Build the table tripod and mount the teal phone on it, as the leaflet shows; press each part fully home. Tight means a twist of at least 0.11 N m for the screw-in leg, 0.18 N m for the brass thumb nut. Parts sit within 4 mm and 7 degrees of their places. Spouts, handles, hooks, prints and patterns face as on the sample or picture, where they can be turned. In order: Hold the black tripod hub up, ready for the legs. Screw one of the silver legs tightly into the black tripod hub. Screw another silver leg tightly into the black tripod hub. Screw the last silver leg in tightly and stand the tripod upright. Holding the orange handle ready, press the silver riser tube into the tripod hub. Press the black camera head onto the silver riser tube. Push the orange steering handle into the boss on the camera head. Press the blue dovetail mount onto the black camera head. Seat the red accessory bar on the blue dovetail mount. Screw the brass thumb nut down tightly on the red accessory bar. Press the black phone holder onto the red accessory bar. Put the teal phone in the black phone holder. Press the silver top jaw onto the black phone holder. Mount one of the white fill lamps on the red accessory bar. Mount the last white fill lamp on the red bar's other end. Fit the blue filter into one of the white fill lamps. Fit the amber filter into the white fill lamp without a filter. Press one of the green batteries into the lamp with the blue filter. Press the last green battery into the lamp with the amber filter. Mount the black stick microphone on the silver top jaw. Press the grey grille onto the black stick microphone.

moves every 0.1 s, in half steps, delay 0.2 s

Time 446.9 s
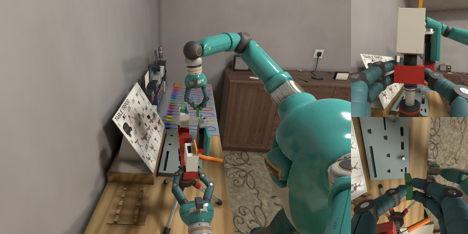C528 R525602476513599499599487497004t500489644i512511645m488510646e575548526 L514616386488467594599499512035t500527645i512474646m488475646e555586287

R487430416
R486436413500498500500
R484440407500496500500
R483446405e469468413
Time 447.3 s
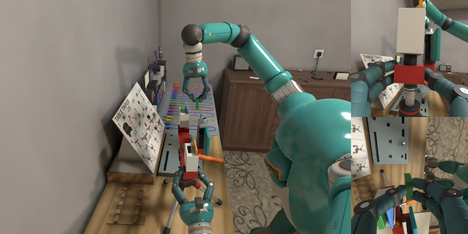C528 R523586459513599500599487500004t500489644i512511645m488510646e569539513 L514616386488466594599499512035t500527645i512474646m488475646e555586287

R485450402500498500500e472472408
R484454401500498500500e475478405
R484460399498496501500e476486401
R483466397498496501500e478492394
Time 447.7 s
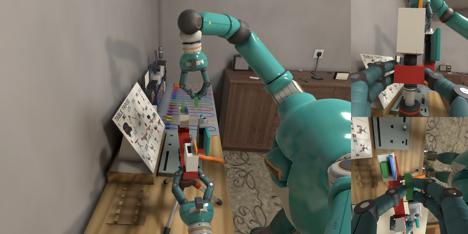C528 R520574438513599500599487502004t500489644i512511645m488510646e562532495 L514616386488467594599499512035t500527645i512474646m488475646e555586286

R485472394
R484476392500498500500
R482484391500498500500
R485492411500498500500
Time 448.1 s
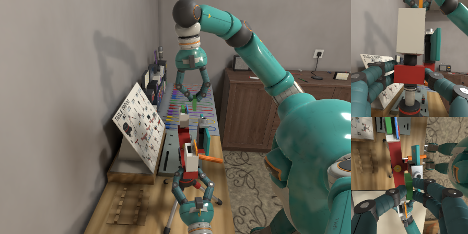C528 R517567415513599500599487504004t500489644i512511645m488510646e557530472 L514616386489467594599499512035t500527645i512474646m488475646e555587286

R490500443
R494504464
R494506473
R494506471
